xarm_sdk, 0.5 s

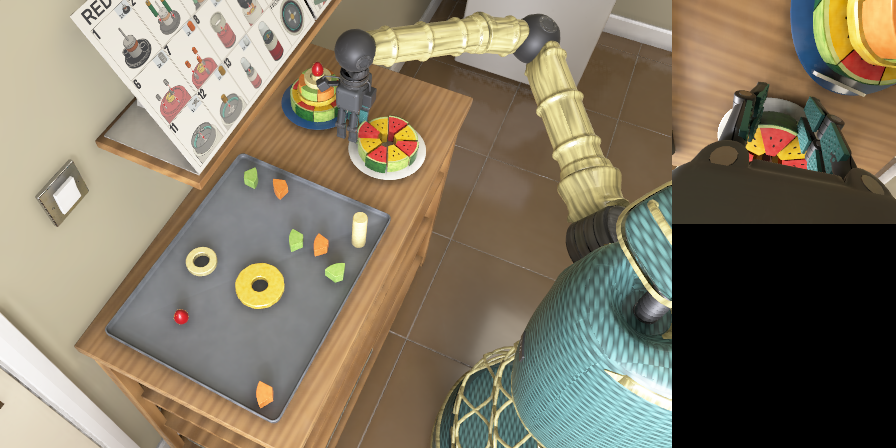R 657 -429 913, -1 -1 -100, -22 -98 1, 49. Camera 481 570 2036, 11 -53 -84, -97 -22 1
arm.set_servo_cartesian([657.0, -429.3, 912.7, 179.5, 0.4, -12.7])
arm.set_gripper_position(373)

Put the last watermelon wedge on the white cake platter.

arm.set_servo_cartesian([656.4, -429.2, 900.7, 179.5, 0.4, -12.7])
arm.set_gripper_position(359)
